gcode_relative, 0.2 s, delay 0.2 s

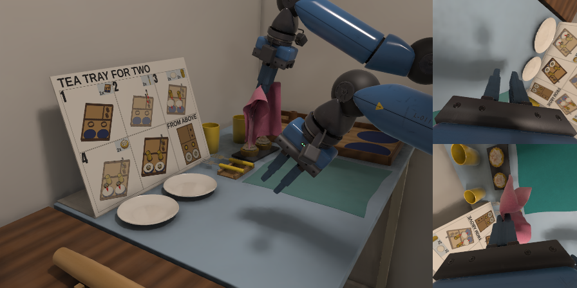R 630 -167 226, 31 -4 -95, -94 13 -31, 3. L 486 103 107, 57 -2 -82, 82 -3 57, 22. Base. Camera 262 731 411, 46 -82 -33, -87 -49 0

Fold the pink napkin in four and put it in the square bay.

T1 G91 G1 X0.0 Y-0.3 Z-0.1 A0.0 B0.0 C0.0 S5.3
M100 (base) 8.8 -50.1 0.9
